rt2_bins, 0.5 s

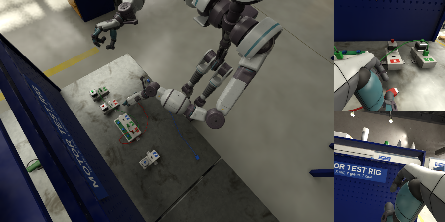R 697 -341 1264, 65 38 -65, 74 -17 65, 17, tips 24 32 133, 25 85 135, 8 54 93. L 694 -181 879, 8 -54 -84, -99 -15 1, 18, tips 24 -32 133, 25 -85 135, 9 -55 92. Base. Camera 887 359 1969, -30 -25 -92, -77 64 8

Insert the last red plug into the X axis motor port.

0 128 128 128 128 128 128 217 128 128 128 128 128 128 128 128 128 118 152 130 128 128 128 216 128 128 128 128 128 128 128 128 128 128 128 128
